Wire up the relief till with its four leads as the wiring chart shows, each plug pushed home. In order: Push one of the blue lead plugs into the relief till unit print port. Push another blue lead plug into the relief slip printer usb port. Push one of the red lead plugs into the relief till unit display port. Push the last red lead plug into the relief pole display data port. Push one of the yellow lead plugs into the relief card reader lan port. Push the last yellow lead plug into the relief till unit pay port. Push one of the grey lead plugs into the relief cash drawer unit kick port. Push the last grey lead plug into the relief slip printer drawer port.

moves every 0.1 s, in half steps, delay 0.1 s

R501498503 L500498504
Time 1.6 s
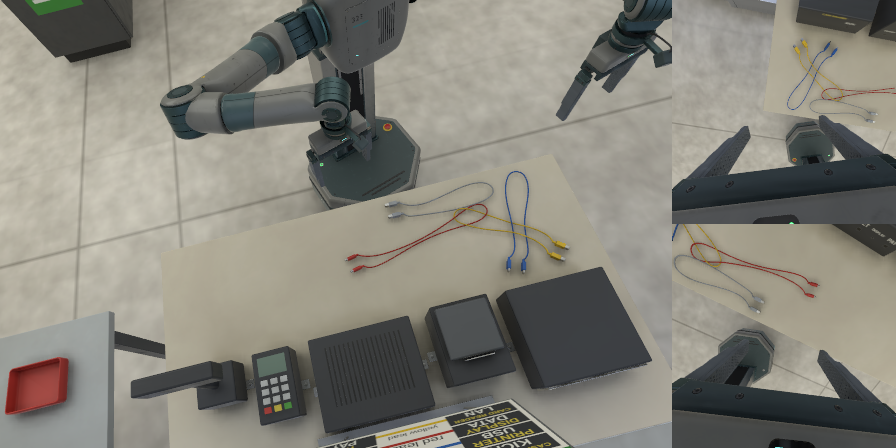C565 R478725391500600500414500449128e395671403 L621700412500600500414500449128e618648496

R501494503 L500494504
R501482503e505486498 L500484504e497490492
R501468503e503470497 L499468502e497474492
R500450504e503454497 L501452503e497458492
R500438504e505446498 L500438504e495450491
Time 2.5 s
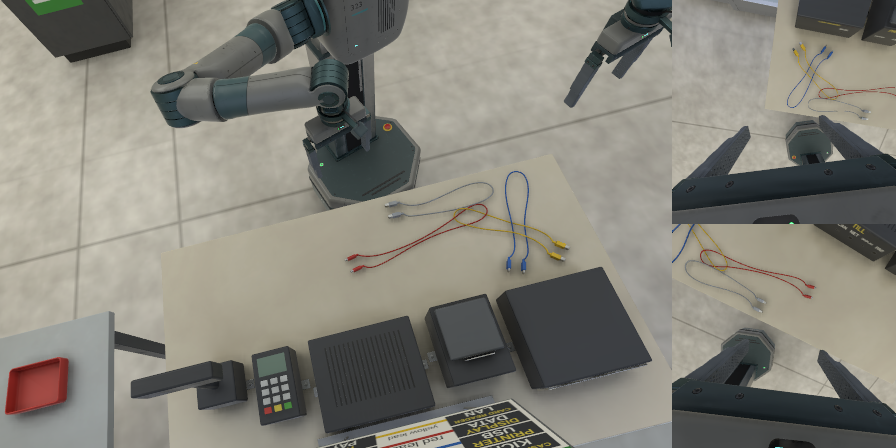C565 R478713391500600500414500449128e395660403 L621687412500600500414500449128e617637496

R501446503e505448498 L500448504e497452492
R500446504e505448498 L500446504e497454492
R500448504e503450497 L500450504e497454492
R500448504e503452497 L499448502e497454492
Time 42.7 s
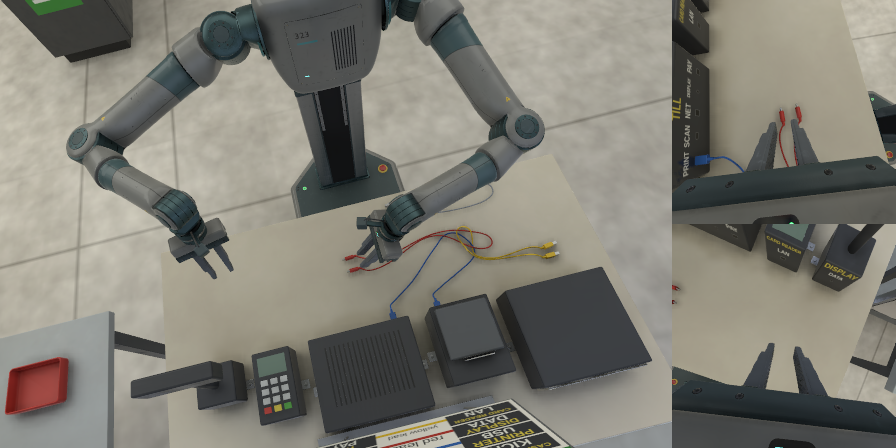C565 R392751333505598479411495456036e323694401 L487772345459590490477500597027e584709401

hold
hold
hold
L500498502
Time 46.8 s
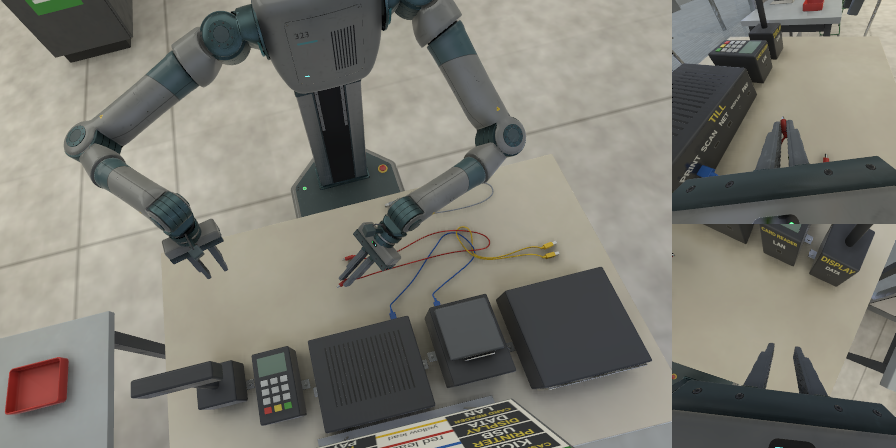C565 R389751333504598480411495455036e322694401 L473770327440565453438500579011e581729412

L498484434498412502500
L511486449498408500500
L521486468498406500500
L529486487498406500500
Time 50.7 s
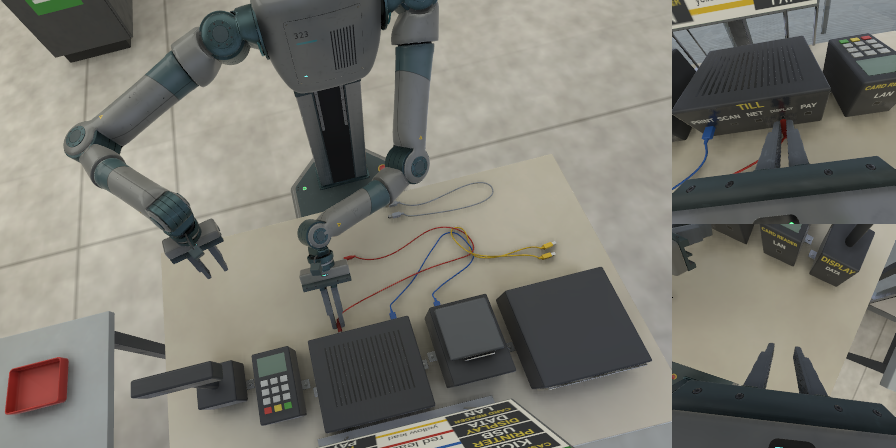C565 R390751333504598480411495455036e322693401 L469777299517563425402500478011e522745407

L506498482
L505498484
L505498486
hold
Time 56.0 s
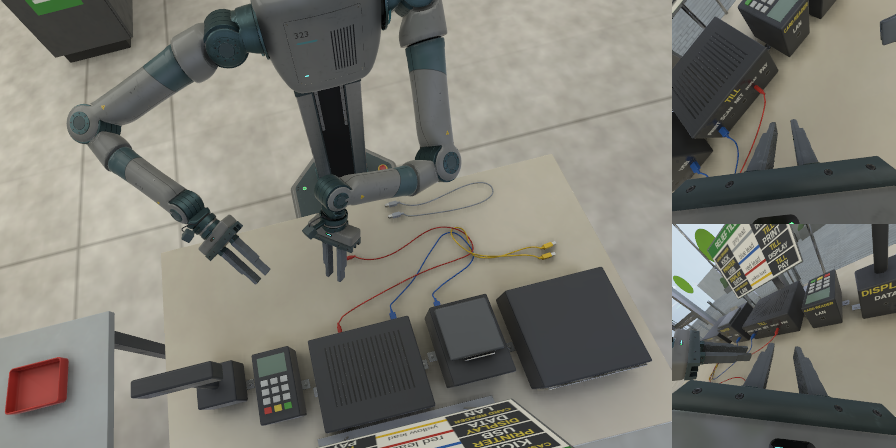C565 R422751328568544441430564467036e314700422 L469764332492589455417519552026e542737401

L519508578547576474500e533412447
L521508574545574474500e533392441
L522516566540564476500e525394446
L519526554532552481500e514412459
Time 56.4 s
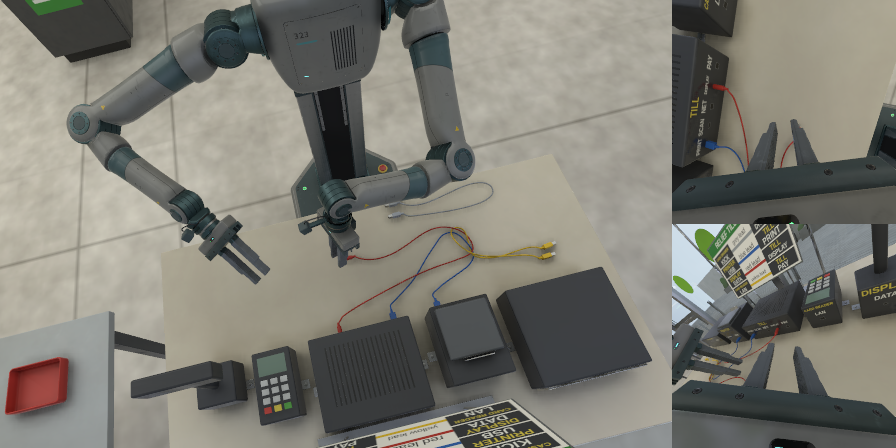C565 R422752328568544441430564467036e314700422 L471766345493598483450511586026e548725394

L513532535521534488500e504448476
L510532519512518495500
L505522509
hold
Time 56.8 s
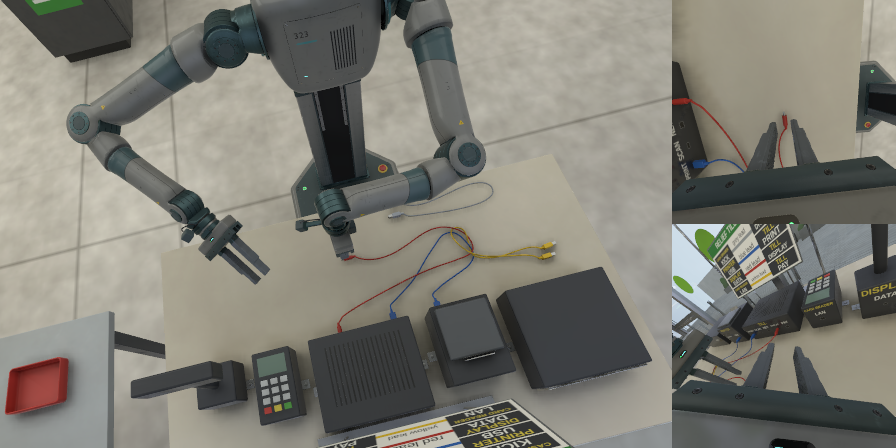C565 R421751328568544441430564467036e314700422 L473771351500600499473501596026e550714389

hold
hold
hold
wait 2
L494514501500502500497
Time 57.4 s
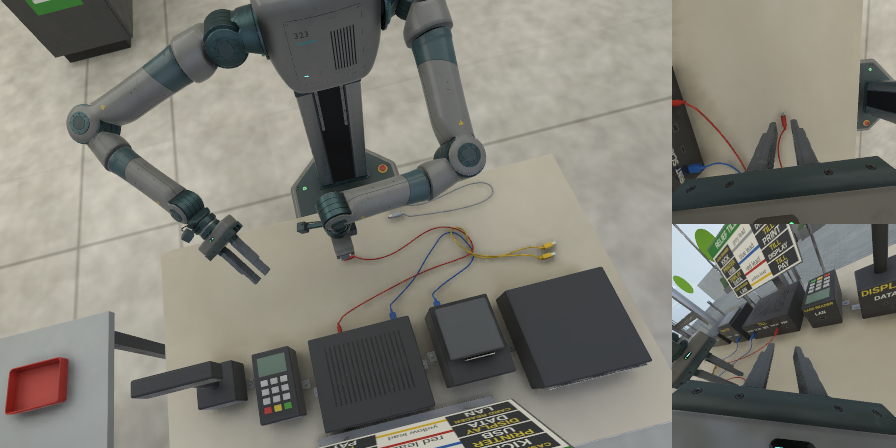C565 R422751328568544441430564467036e314700422 L473773352500600500474500596026e550715389

L486532499500504500500
L478550496
L476558494500504500500
L480556496498504500500
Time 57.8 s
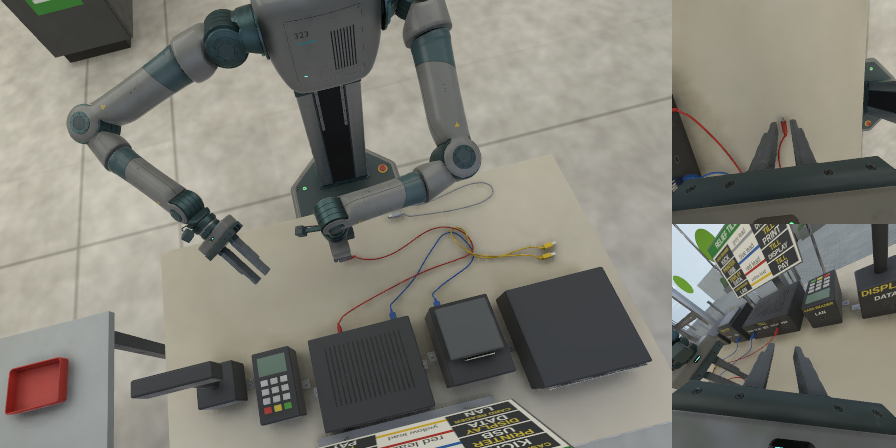C565 R422751328568544441430564467036e314700422 L471778351500600500475500597023e548717389

L490546499
L496534502
R504496504 L500524502
L500514502
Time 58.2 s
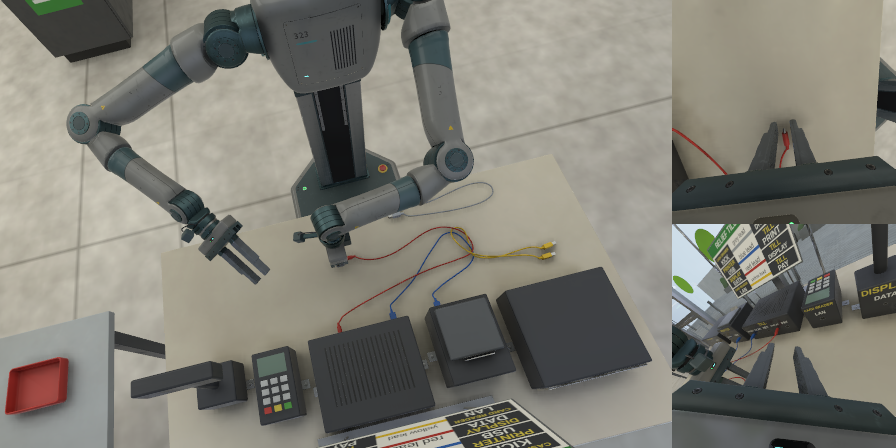C565 R422751328568544441430564467036e314700422 L469786350500600500477500597023e544720391

hold
hold
L502500502
L502498502500500500477
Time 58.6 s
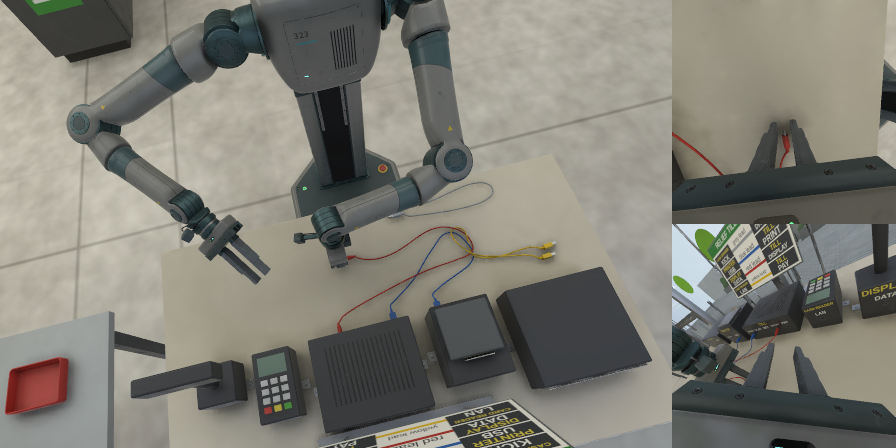C565 R422751328568544441430564467036e314700422 L469788350500600499477500597023e544721391

hold
hold
hold
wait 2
L502484502
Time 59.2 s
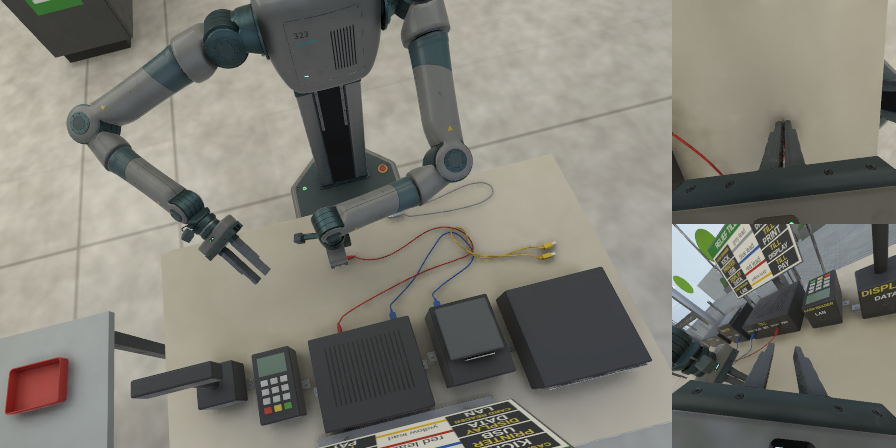C565 R422751328568544441430564467036e314700422 L469788350500600500477500597004e544721391

L502468502
L500444500502496504500
L496430498503488506500
L491432491509472515500
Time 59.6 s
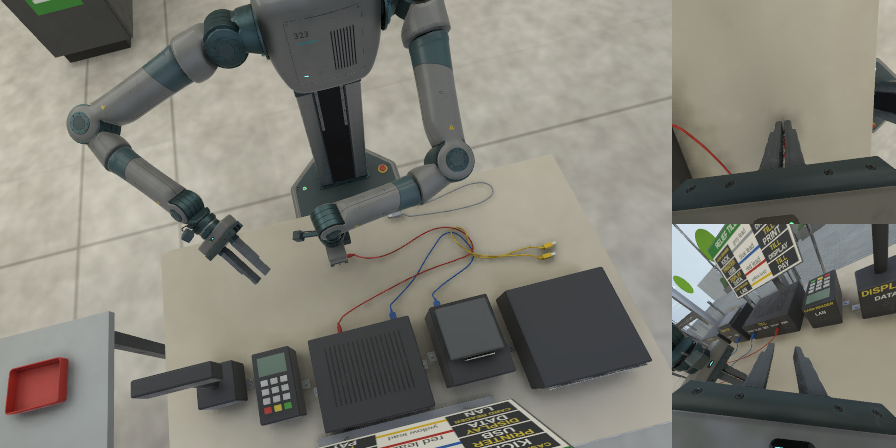C565 R422751328568544441430564467036e314700422 L469782350499600500475500597004e545720390

L482442482512454525500
L476458476517438534500
L473468469519430540500
L471472463520424542500e514532519
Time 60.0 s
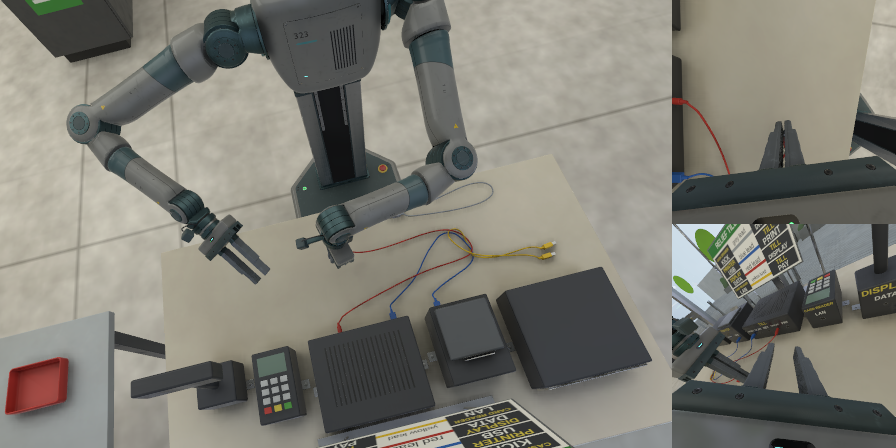C565 R422751328568544441430564467036e314700422 L465773347484599505451488586004e546719390

L469472461520424542500
L471472461518426542500
R504498504500500500492 L471472463519428540500
R515498511 L473472461519426540500
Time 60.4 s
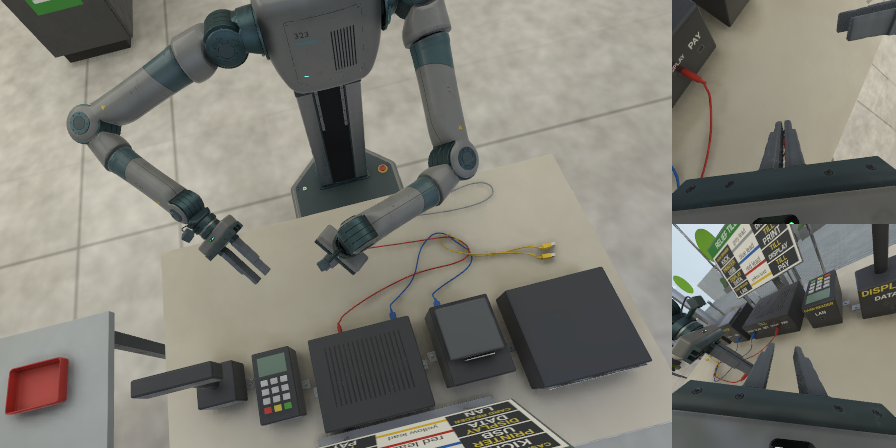C565 R422751328568544441430564467036e314700422 L460769340458591504425463555004e549725394

R530498521 L474470457518424542500
R557500537 L474470455518424542500
R578502547 L474468455518424542500
R588504544 L476468456518426542500
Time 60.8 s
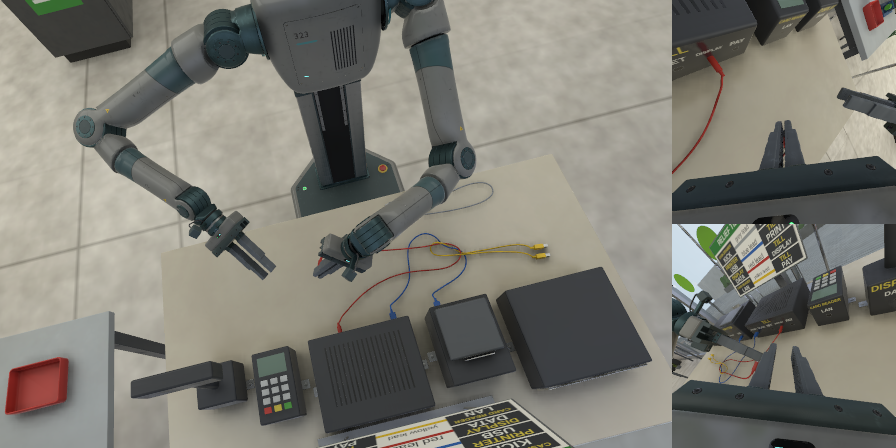C565 R428752332568544441431564467028e315704422 L455764332439579490421441515004e550733400

R586510528 L478470458519428540500
R576518503 L483476464515440533500
R564524484 L488482473510456525500
R551524472 L495488486505476514500
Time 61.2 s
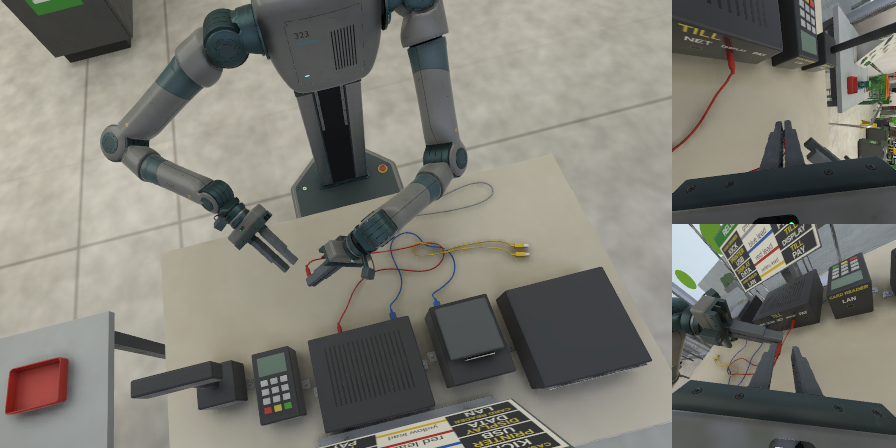C565 R441754335568544441430564467028e323721421 L451759325431567472437425479004e547743407

R541522474
R530516479
R521510486
R513504493
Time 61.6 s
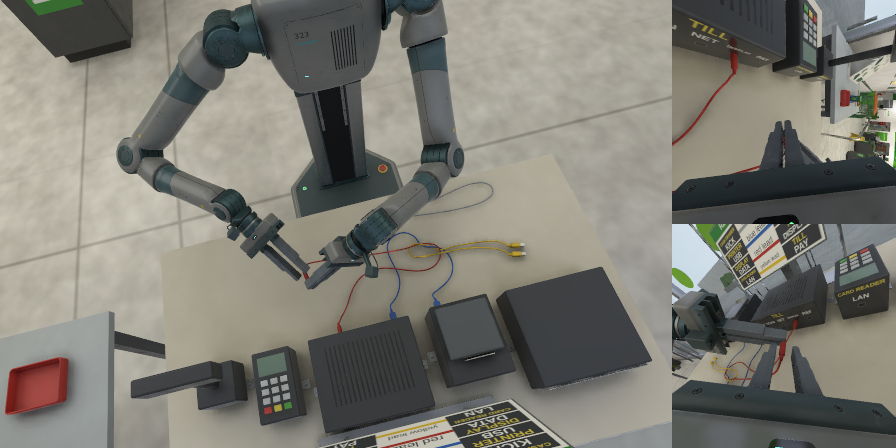C565 R448758331568544441431564467028e330729416 L451759324430564468442423473004e546745409

R506500499500502500472
hold
hold
hold
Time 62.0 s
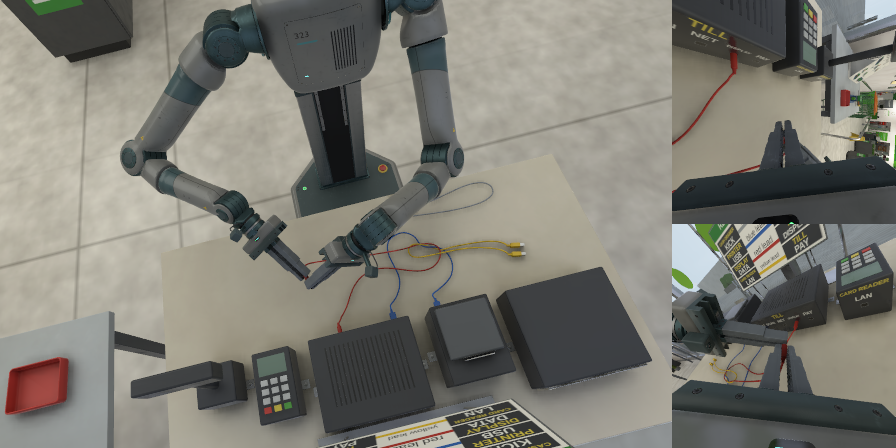C565 R449758330568544441431564468011e332731416 L451759324430564468442423473004e546745409

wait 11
L502496502500500500522
hold
hold
hold
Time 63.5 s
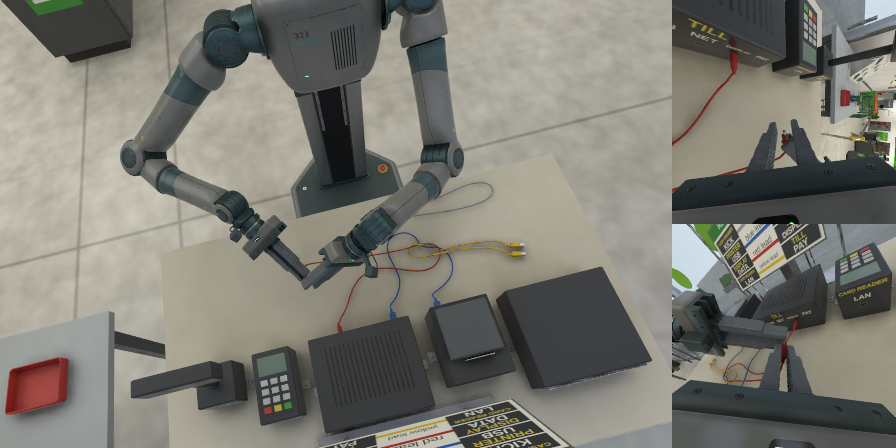C565 R449759330568544441430564468010e332731416 L451759324430564468442423473026e546745409

L506496505
L514490505
R496498500500500502500 L527482508500498498500
R481500490497502508500 L547472514501498494500
R454506474494504518500 L574470521503498484500
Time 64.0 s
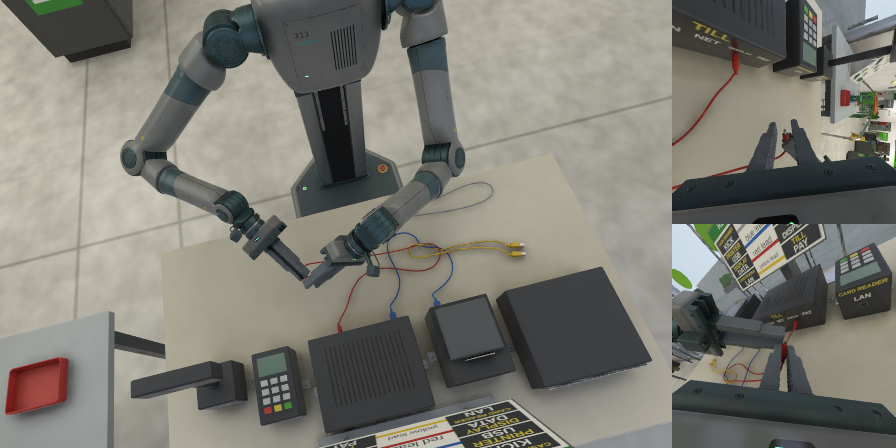C565 R449758330568544441430564468010e332731416 L453758324431564468441424473026e547745409

R418512450489508531500 L610474530507498468500
R389516434486512541500 L635482536510496455500e580440477
R374518424484514547500 L651490540511494445500e583430473
R369518420484516549500 L661494543514494439500
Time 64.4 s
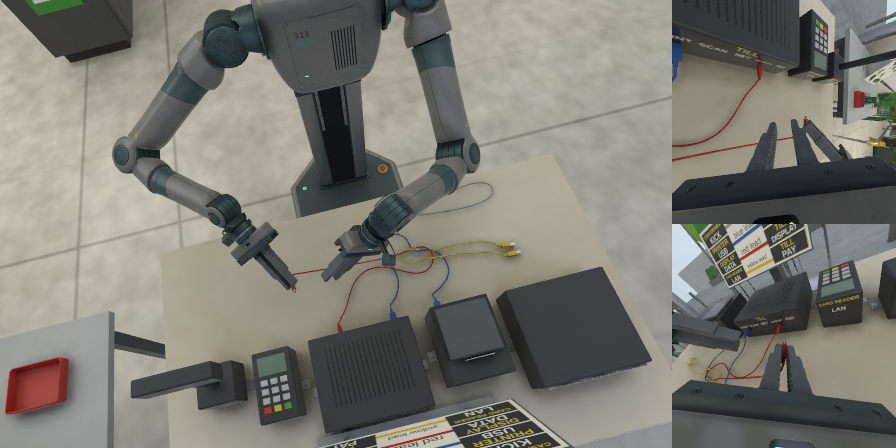C565 R437760323558550436421551468010e328725415 L468754328441575469431434470026e558740408

R367518420484516549500e485464487 L669494545516494435500
R367516420484516549500 L671492545516494433500e573412474
R368516422484516547500 L667492543516494435500e581390475
R386520426486514543500 L647490539513494443500e580380477
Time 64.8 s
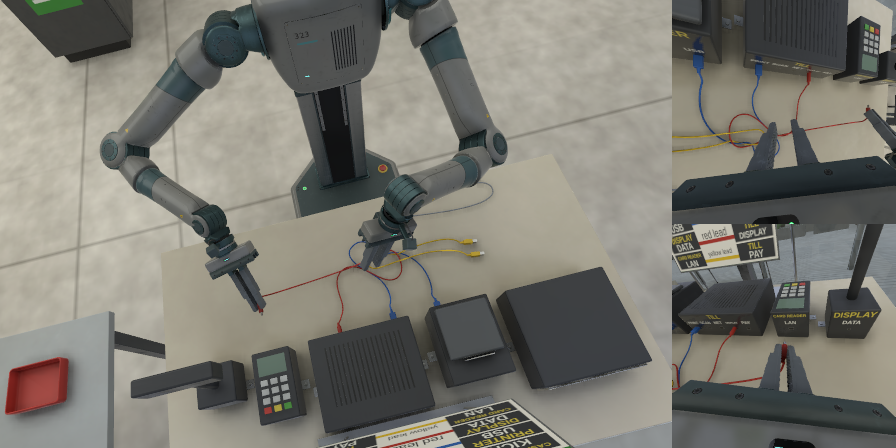C565 R415764308537557427407524471010e325718413 L496753335473593474414464463026e571727404

R410528430489512533500 L618492533512494455500e566390482
R443530441492508523500 L582494523509496469500e541418486
R472526455 L545496514
R494518475497502506500
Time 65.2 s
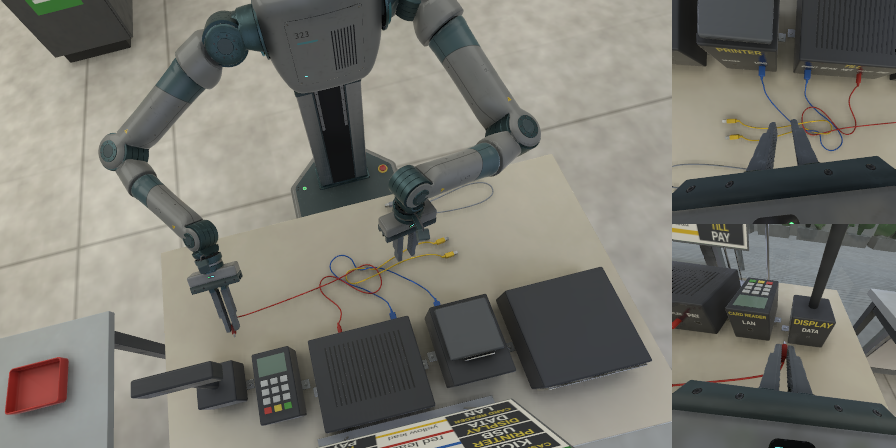C565 R398768296520558421403502477010e326718411 L517752341501598479409492459026e583710401

R501508490
hold
hold
hold
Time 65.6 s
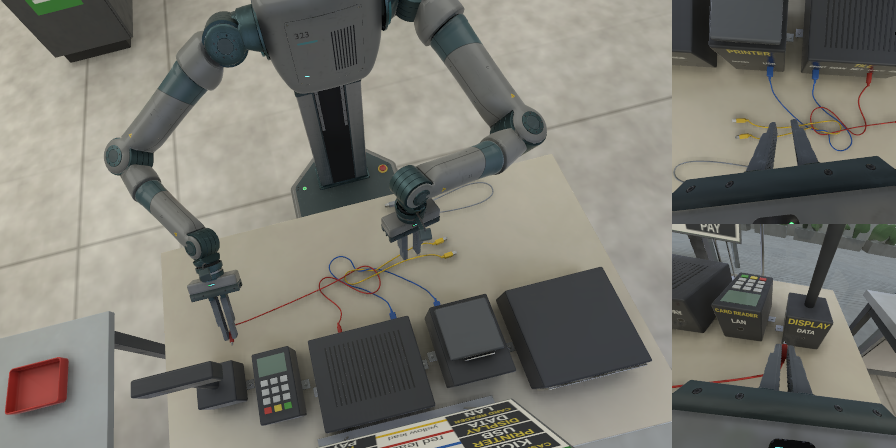C565 R397771292518557420403500478010e328720409 L519752341504598480409495458026e584707401

hold
L502498502
hold
hold
R502496502
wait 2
R494502495
R485506487
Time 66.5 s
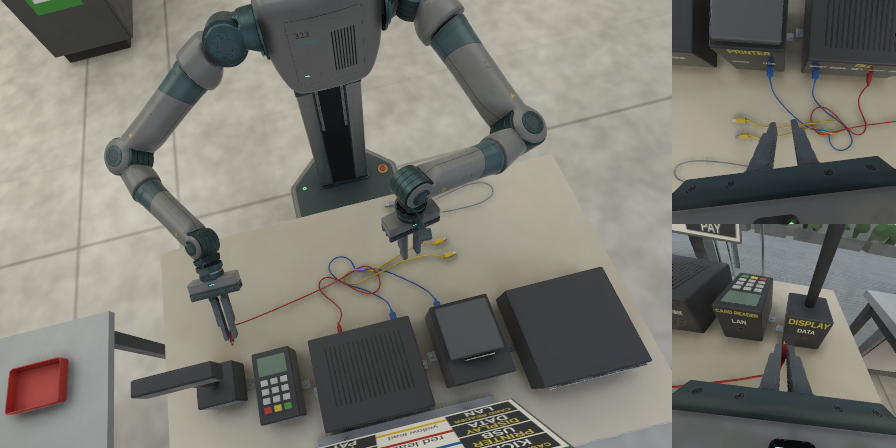C565 R397771292518557420403500478010e328720409 L519752341504598481409495458026e584707401

R474514476
R465520467
R461522462
R463522461
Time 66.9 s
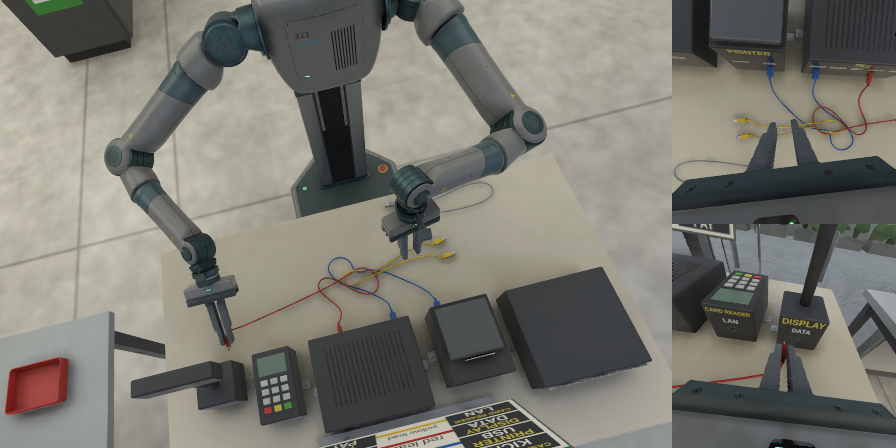C565 R393774288518557420403500478010e329720408 L519752341504598481409495458026e584707401

R473514467
R486506479
R495500490
hold
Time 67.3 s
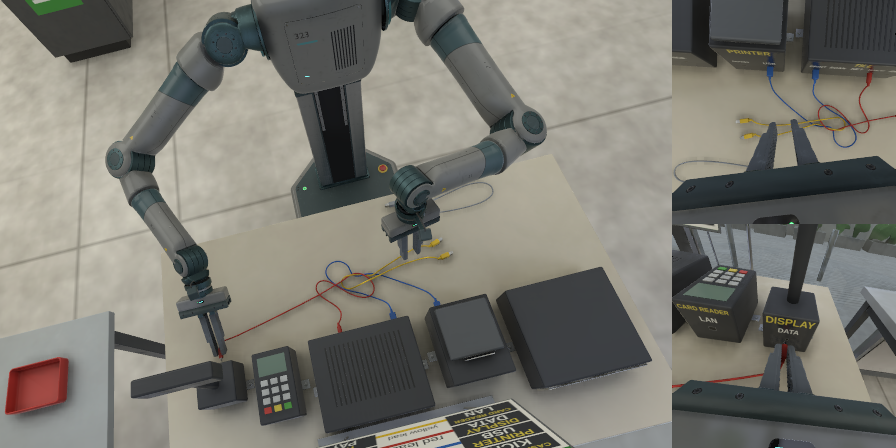C565 R388777282518557420403500478010e330720406 L519752341504598481409495458026e584707401

R502496500
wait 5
R502498500
R500500498
R500502496
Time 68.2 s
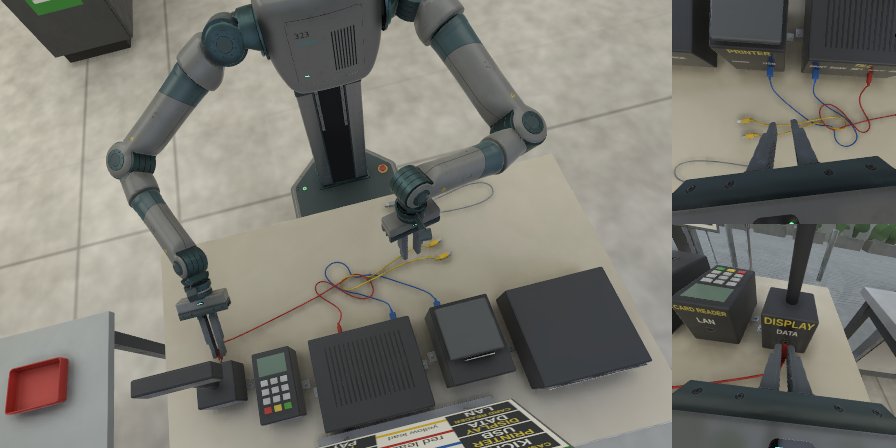C565 R388777281518557420403500478010e331721406 L519752341504598481409495458026e584707401

R501502494
R503500490
R505498486
R505498484
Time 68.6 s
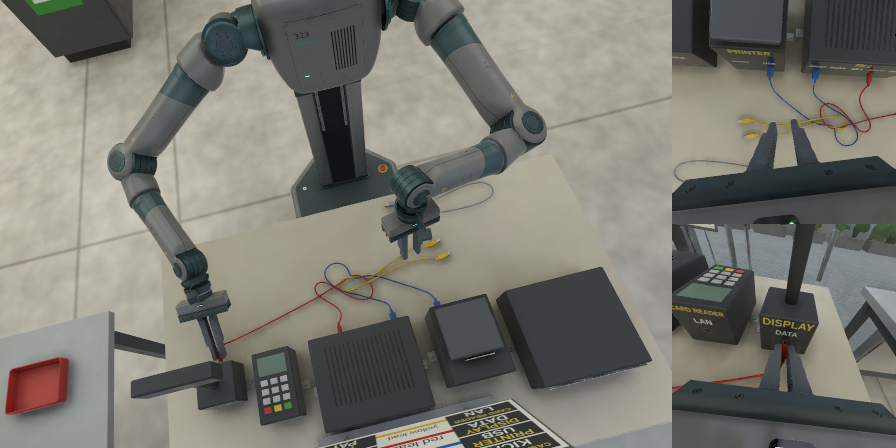C565 R388778280518557420403500478010e332721405 L519752341504598481409495458026e584707401

R505498484
hold
hold
hold
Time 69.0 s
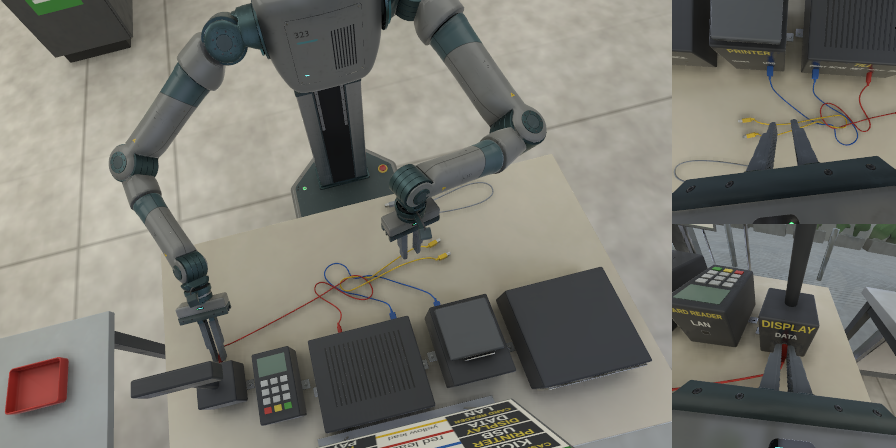C565 R388778279518558420403500478010e333721403 L519751342504598480409495459026e584707401

R503498486
R503498484
R505496484
hold
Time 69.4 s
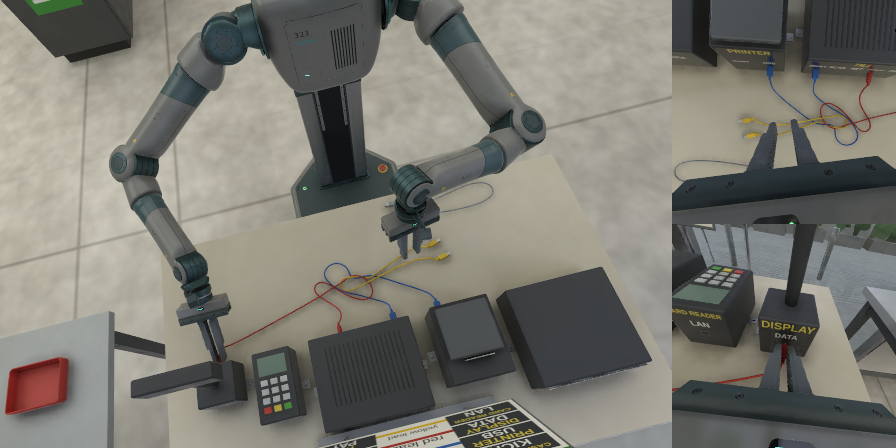C565 R389778278518558421403500478010e333721403 L519751341504598480409495458026e584707401

hold
hold
R503496494 L510502503500490500500e506490501
R502496498 L520508506502476502500e516482503
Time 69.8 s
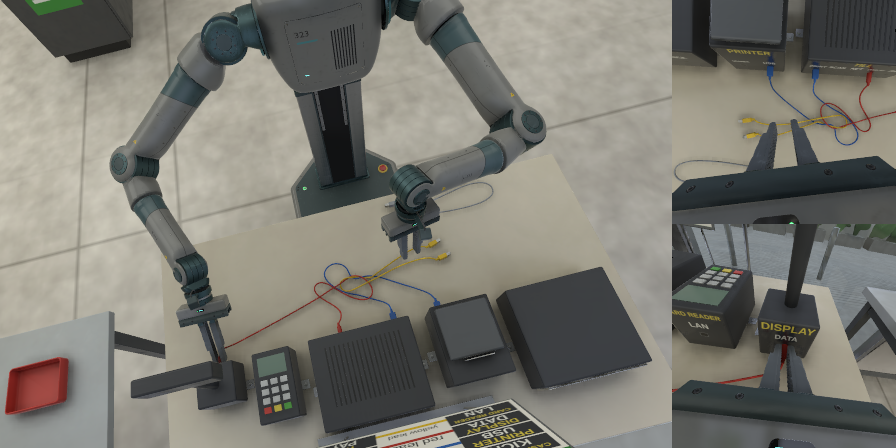C565 R389778277518558421402500478010e334721402 L519751341504598480409495458026e584707401

R502496500 L533514511503456506500e527474508
R502496502498500500519 L545520518505438509500e533480515
L554524523505424510500e530498521
R502496504 L560526526507416511500e526516526
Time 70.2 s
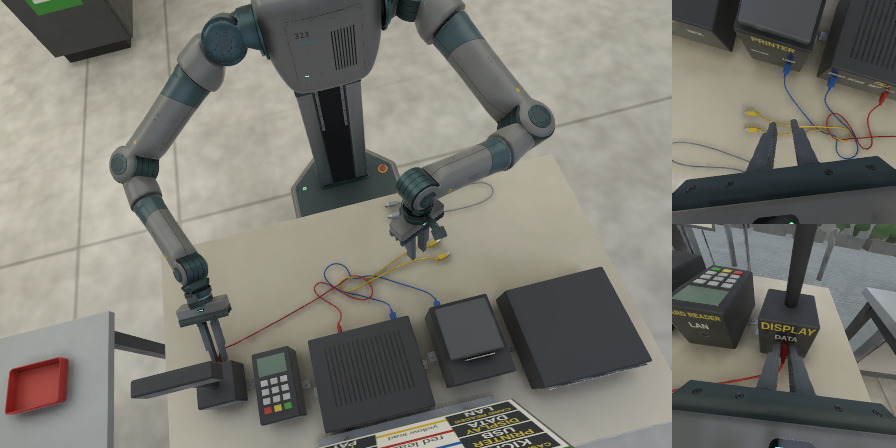C565 R389778277518558420403500478028e333721403 L524754343506599484424494436026e588704402

R499490512 L560528526507414511500e530512529
R496482522 L558528525507414511500e532502527
R493468537 L558528523507414511500e532504529
R491452551 L560528524507412511500e531516535
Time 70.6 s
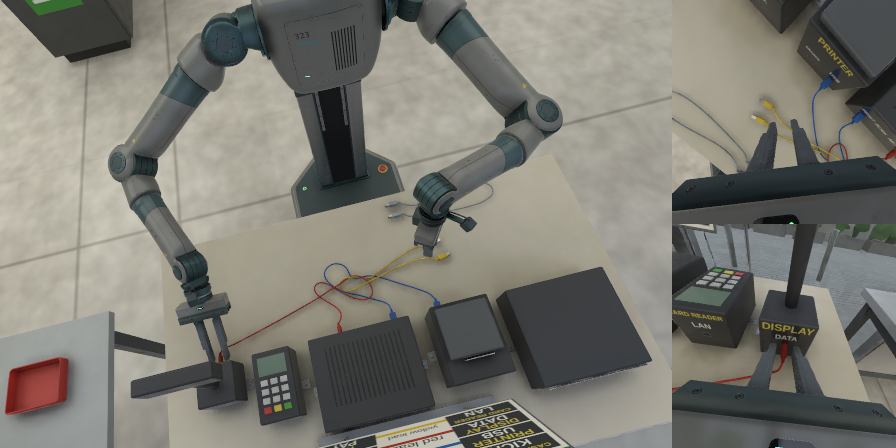C565 R388777279518557420402500478029e332721404 L534759347506599491465494407026e593705407

R492432566500500498500 L560528523507410513500e529526539
R497420576500498496507 L560530525507412511500e526530541
R521426584505496486500 L550536521505426509500e521528536
R550444589508492475500 L539544518505442507500
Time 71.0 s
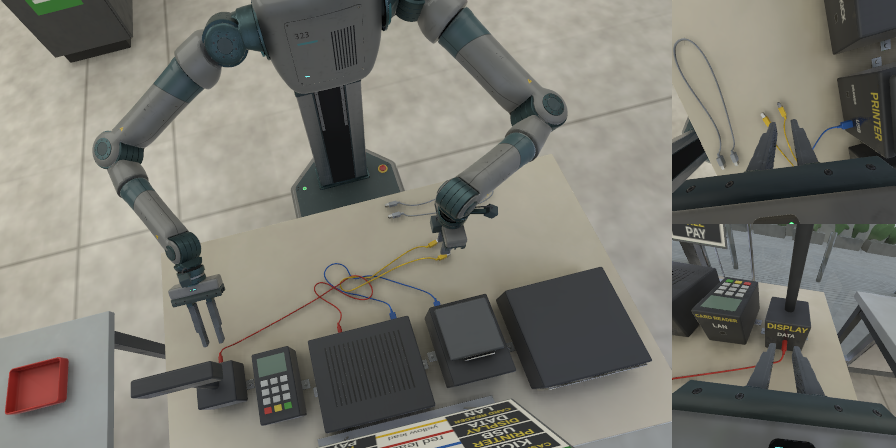C565 R387766290519557420403501478037e324714410 L544764350502600498517497401026e599709414

R584466594514488461500 L523544510502464504500
R607478600516484451500 L514538505502482502500
R619478605519482445500 L506524503
R623474609519482443500e486484519 L502510502500498500500
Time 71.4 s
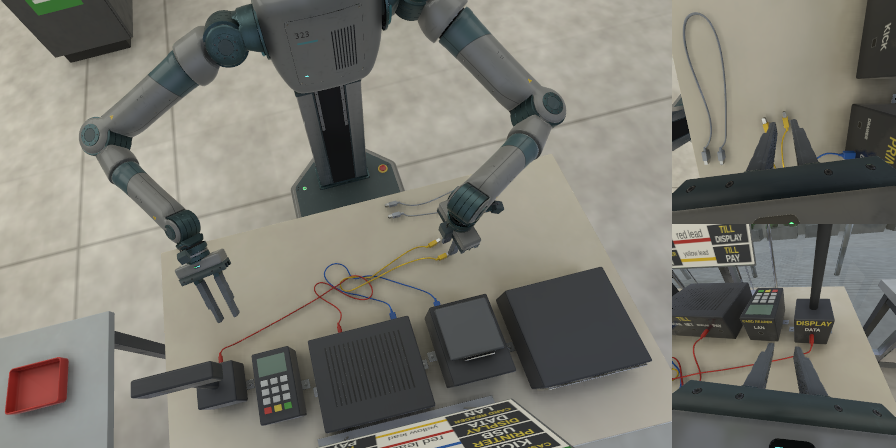C565 R400760306537557426407524472036e318707416 L548772352500600500537500407026e601713418

R619464607519482443500
R611458604517482447500
R589462586514486455500
R565470564511488467500
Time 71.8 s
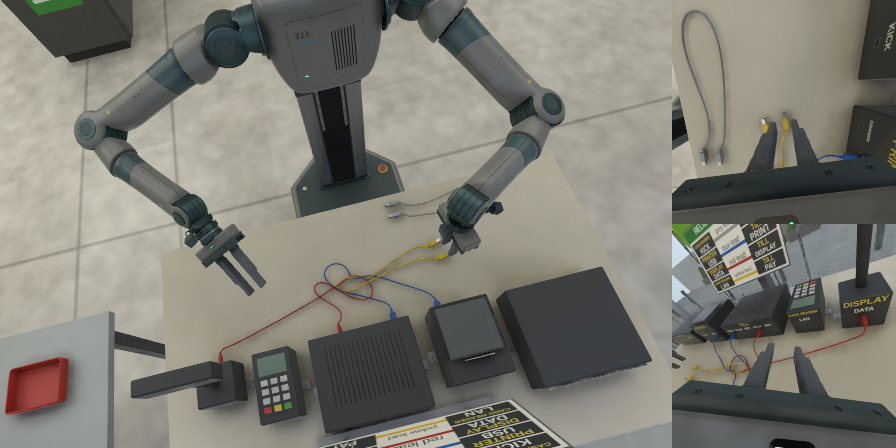C565 R420754323560549437422554468036e316704420 L548773352500600500538500407026e601714419

R537482537
hold
R507496509
hold
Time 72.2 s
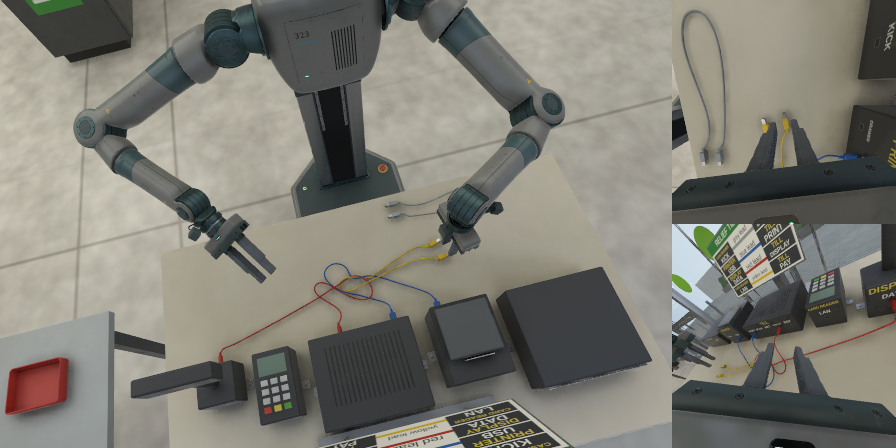C565 R425751329567544441430564468036e315704421 L548773352500600500537500407026e601714419

hold
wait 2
L508514503
L514530505
L519550508
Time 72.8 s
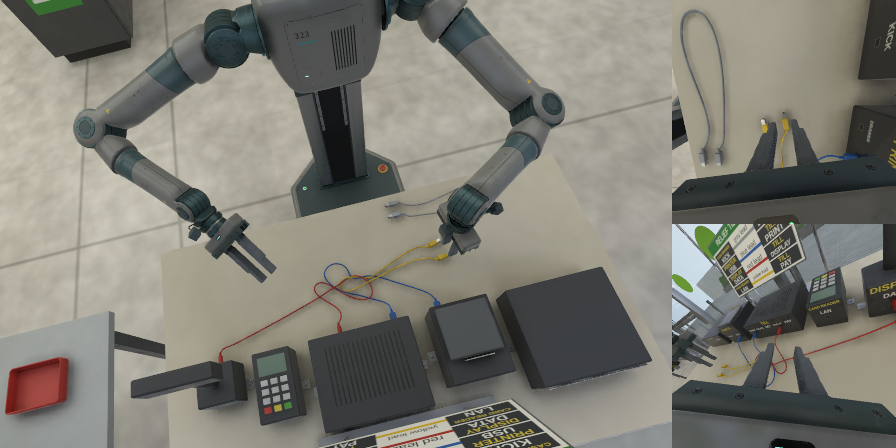C565 R426751329568544441430564468036e315704421 L548774352500600500537500407026e601714419

L519558508
L516556505
L510546505
L504534502
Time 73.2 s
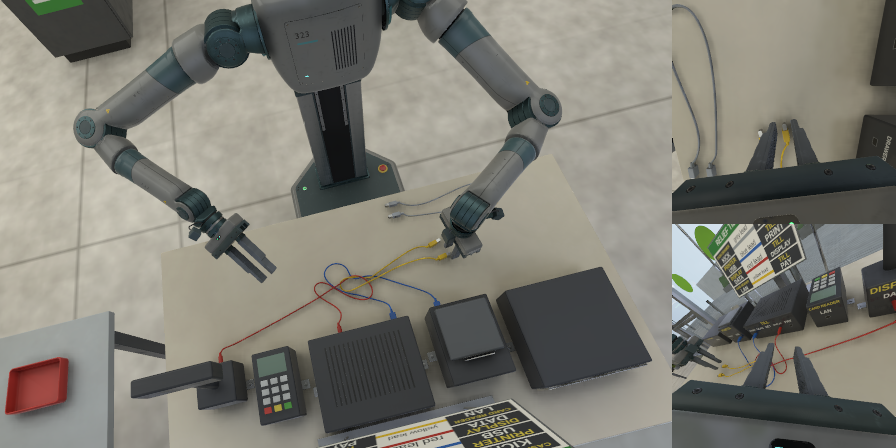C565 R426751329568544441430564468036e315704421 L551783353500600500537500407026e601718422

L502524502
hold
hold
hold
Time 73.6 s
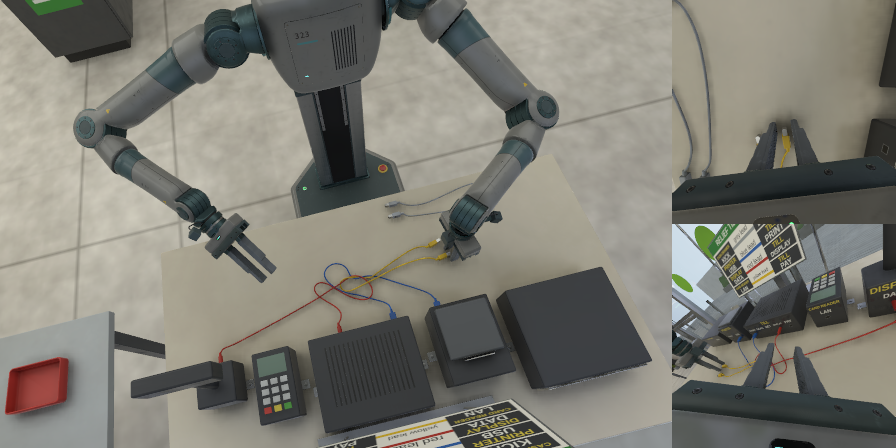C565 R426751329568544441430564468036e315704421 L551787353500600500537500407026e600720423

L502498502500500500474
hold
hold
hold
